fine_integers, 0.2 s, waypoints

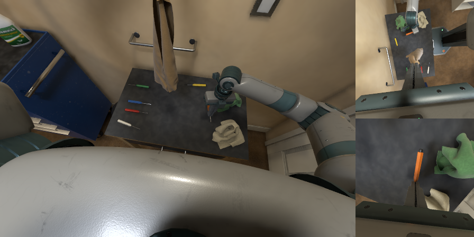R 458 -118 831, -7 5 -100, 25 -96 -7, 2. L 490 116 1342, -1 -8 -100, -100 0 1, 2. Base. Camera 115 9 1470, 41 6 -91, 15 -99 0
45780,-11791,83107,-30532,-3985,944,208,48964,11553,134183,21749,-21773,837,161,0,0,0

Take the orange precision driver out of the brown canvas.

45449,-12034,82204,-30972,-1643,2780,0,49042,12057,132096,21750,-21771,823,0,6,0,1
